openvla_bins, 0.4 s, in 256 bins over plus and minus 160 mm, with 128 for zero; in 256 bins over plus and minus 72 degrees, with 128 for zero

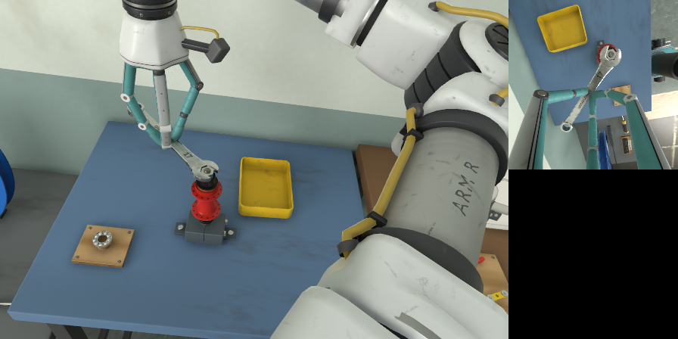R -137 -44 567, -10 68 72, -70 47 -54, 4, tips 0 -19 197, 3 1 198, -4 1 198. Camera 554, 11 -69 -71

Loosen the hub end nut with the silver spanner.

122 135 120 129 116 115 65 128 128 128 128 128 128 128 128 128
